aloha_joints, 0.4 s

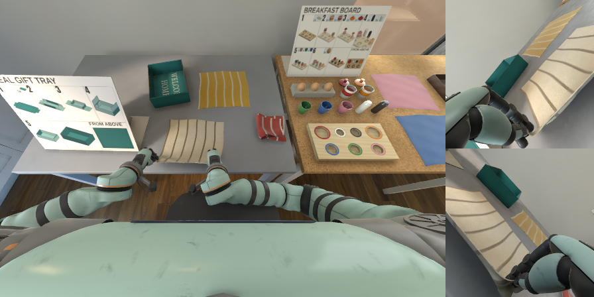R joints 23 11 -73 119 13 -121 111, 301 38 861, 24 2 -97, 97 8 24, 0, tips 9 44 102, 18 38 104, 2 45 108. L joints -9 67 -38 141 6 -69 93, 305 266 861, 24 0 -97, -97 4 -24, 0, tips 12 -43 103, 19 -44 106, 4 -32 101. Torso joints 296. Base. Head 0 60. Camera 93 2 1403, 43 0 -90, 0 -100 0
[-0.156, 1.163, -0.655, 2.462, 0.098, -1.206, 1.632, 0.00, 0.012, -0.043, 0.103, 0.019, -0.044, 0.106, 0.004, -0.032, 0.101, 0.407, 0.196, -1.281, 2.073, 0.226, -2.120, 1.940, 0.00, 0.009, 0.044, 0.102, 0.018, 0.038, 0.104, 0.002, 0.045, 0.108, 0.296, 0.000, 0.000, 0.000, 0.000, 1.052]

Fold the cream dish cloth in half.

[-0.226, 1.157, -0.680, 2.464, -0.038, -1.172, 1.671, 0.00, 0.017, -0.069, 0.086, 0.015, -0.020, 0.093, 0.005, -0.029, 0.098, 0.380, 0.209, -1.341, 2.076, 0.160, -2.113, 1.981, 0.00, 0.017, 0.070, 0.086, 0.015, 0.018, 0.093, 0.005, 0.026, 0.099, 0.296, 0.000, 0.000, 0.000, 0.000, 1.052]
